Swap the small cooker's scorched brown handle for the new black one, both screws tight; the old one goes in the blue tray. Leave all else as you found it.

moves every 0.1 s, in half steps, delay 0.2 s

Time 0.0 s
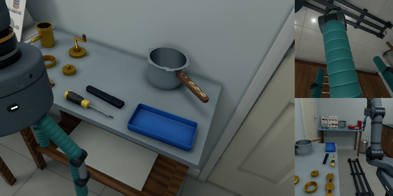C544 R471583286507599485573505568128e422542320

hold
R500496500
R500486500e500486500
R500474500e499470502
R500460500e500460500
R500450500e504458495
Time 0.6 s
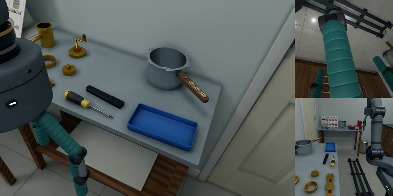C544 R471581286507599485573505568128e422541319

R501448498e505458494
R501454498e502458497
R500458500e500458500
R500456500e500458500
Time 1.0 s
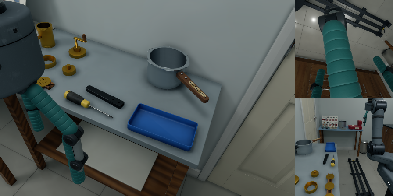C544 R472571286508599485573505568128e423532319

R500456500e500458500
R500458500e500458500
R500462500e499458502
R500458500e500458500
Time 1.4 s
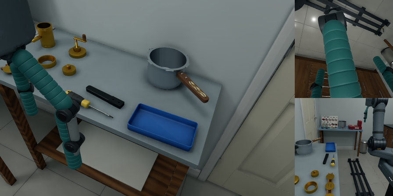C544 R471561286507599485573505568128e423523319

R500458500e500458500
R500458500e500458500
R500462500e498458503
R500470500e494458508
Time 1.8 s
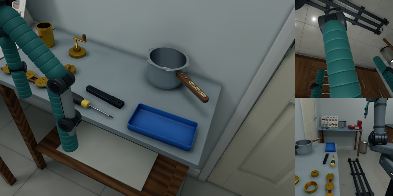C544 R471552286507599485573505568128e423514319

R500484500e495472506
hold
hold
hold
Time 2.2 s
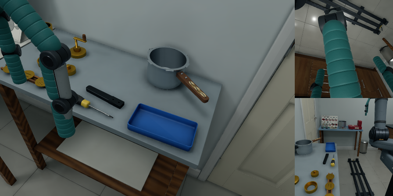C544 R471547286507599485573505568128e422506320

hold
E499502
E490518
E475544
E462567
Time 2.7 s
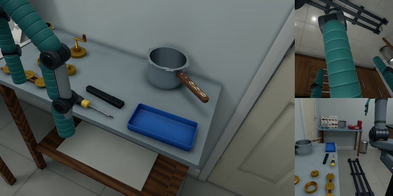C544 R471547286507599485573505568128e422506320

E459573
E469556
hold
hold
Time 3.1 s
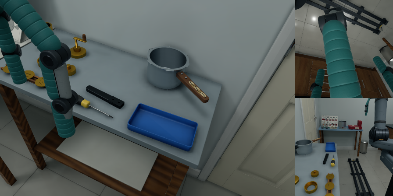C544 R471547286507599485573505568128e422506320

hold
hold
hold
hold
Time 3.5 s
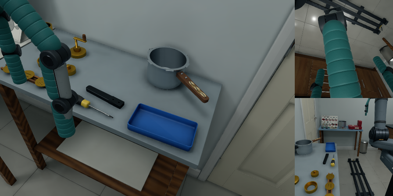C544 R471547286507599485573505568128e422506320

R494512517497474501460
R488526537492444503460
R481538555487418503460
R478546565483402503460
R478550570479396505460
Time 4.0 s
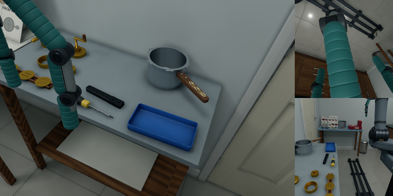C544 R471550289509598485558507581122e417505324

R478550570477396506460
R478550570476396508465
R476550569473398509500
R477550567470398510500
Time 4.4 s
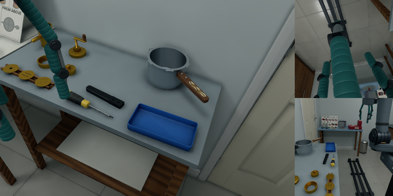C544 R466561303519596481487521597088e399503337

R479550568469398509500
R478550570468400511500
R477548567465402511500
R477548567462402512500
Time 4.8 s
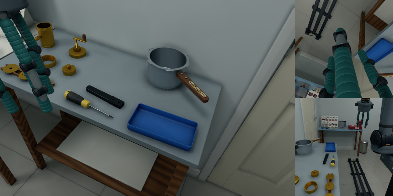C544 R462572318528594478423535553062e383502344

R478550570460402513500
R479550568457404514500
R477550567456404516500
R477550567454406515500
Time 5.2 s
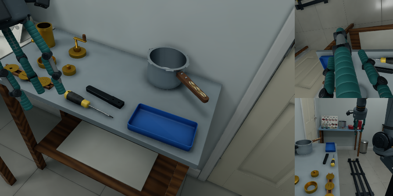C544 R457583333536590475408531477062e373502345

R477552567452406516500
R478552570449408517500
R478550570448410518500
R477550567446412518500e517512547
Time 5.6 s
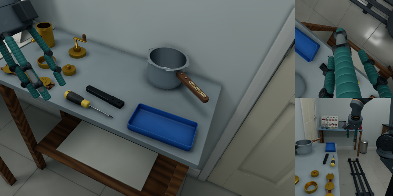C544 R453594347545585472446501416062e372502348

R477550567444412518500e517518556
R476552569441414519500
R479550568440416521500
R479550568438418520500
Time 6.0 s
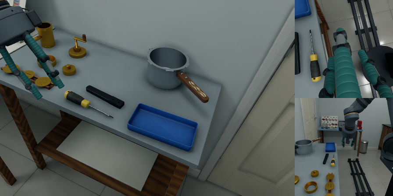C544 R448605362552580470511459410062e376505357

R479550568436420519500
R477550567434420520500
R479550568430422523500
R479550568430424523500
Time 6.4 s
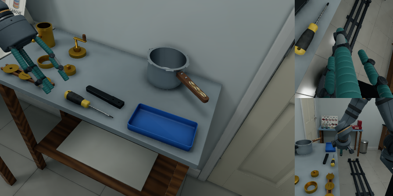C544 R444616377560574468563432461062e381512375

R480550566430428523500
R481542555438440520500
R485532542452454516500
R493518523475474510500
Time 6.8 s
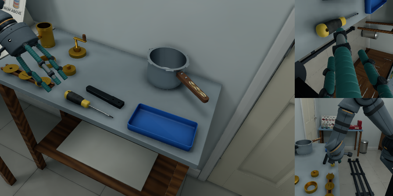C544 R439627392566567466575445537062e380524393

hold
R500500500500498500500
hold
hold
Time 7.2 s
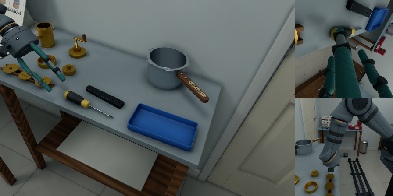C544 R437631397569564465567462563062e379530400

R513510496502500501492
R527522491
R543532486502500501500
R548536484
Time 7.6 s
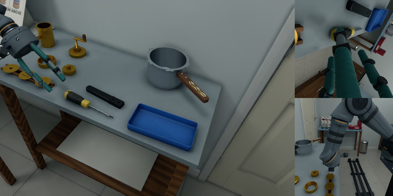C544 R438632397569564466567462564061e380530400

R537532485
R522524491
R513518496
R511516496
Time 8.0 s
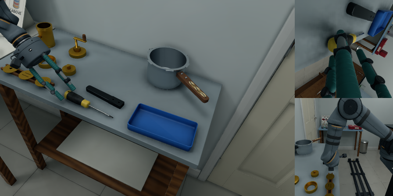C544 R446638394568564466567462563054e388535402

R508510497
hold
hold
R503506499500500500490
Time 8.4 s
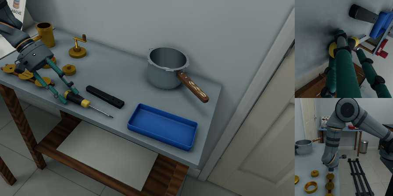C544 R449642393569565466567462563054e391538403

R501506498500500500490
R501504498500500500490
R503502499501500498460
R503500499501500498460
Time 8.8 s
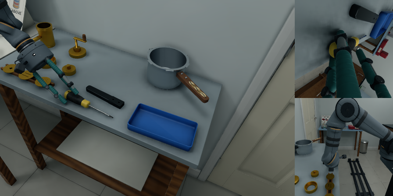C544 R449642393568565466567462563050e391538403

R500500500500500500460
hold
hold
R500490500503500504500
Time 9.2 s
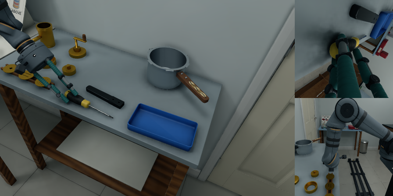C544 R449642393569565467567461563037e391538403

R500480500506500510500
R501468498509500518500
R502458496510500525500
R505442494514502534500
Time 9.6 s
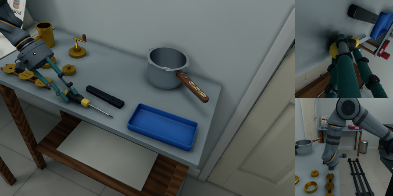C544 R449640393566568468568462562037e391534400

R513432493519502541500
R521428490522500545500
R528428489523500548500e558442390
R536432487524500550500e580460395
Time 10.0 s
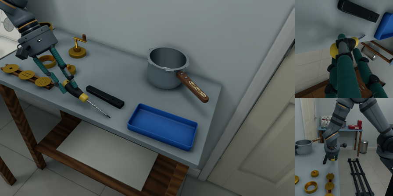C544 R450628392548584476576473558037e396517382

R542438483525498553500e593480406
R547444479527498554500
R549450478528500555500
R556460479528500555500
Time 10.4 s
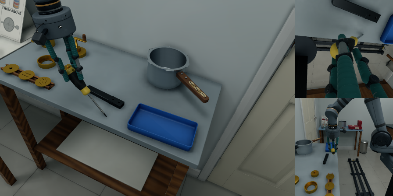C544 R457614388516598491583491555036e410508361

R562470475529500553500
R561482473528500550500
R557490473526500547500
R549498478520500539500
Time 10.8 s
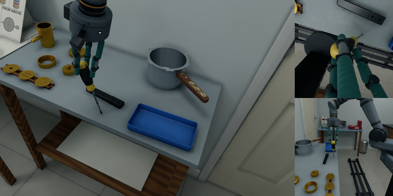C544 R469605383477597511582513556036e436514349

R540504482518500531500
R526506489513500522500
R516508495508500515500
R507508499
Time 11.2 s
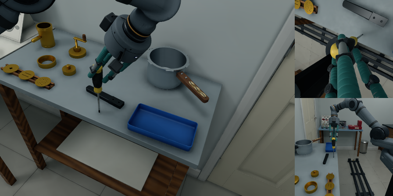C544 R480604377450583525575528560036e461532341

hold
hold
R499506502496500494509
R499508502494500486500
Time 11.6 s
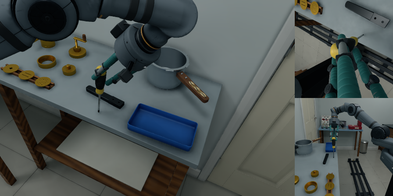C544 R482604376444578528573531561036e467539339

R499508502489500474500
R496506503481500463507
R494504504477500457500
R494504504476500454500
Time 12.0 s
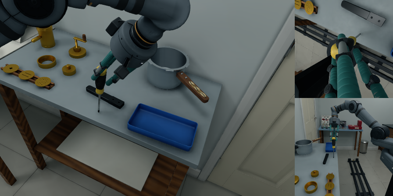C544 R482604376452584525577525559037e462532340

R494506504475500456500
R494506504476500459500
R491510504481500468500
R490512506489500478490
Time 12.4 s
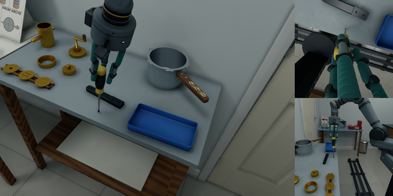C544 R481604377479597513582511556037e442516346

R494506504
hold
R501500498498500499500
hold
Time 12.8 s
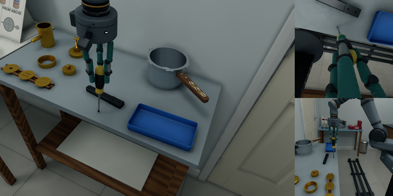C544 R479606378500600501583500555033e431512350

R499500502
hold
R500500500
R496502498
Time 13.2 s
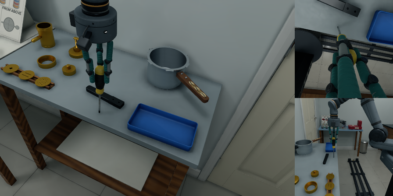C544 R479606378500600500583500555032e431512350

R492504498
R489506499
R488508501497500501510
R491510500497500501503
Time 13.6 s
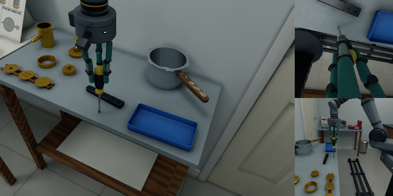C544 R478606378500600501583499555032e430511350

R497506501500500500466
R500500500500500500500
R501500498
R500502500
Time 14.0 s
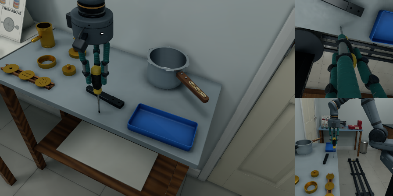C544 R476607378500600500583500555034e429511350

hold
hold
R500488500
R500472500
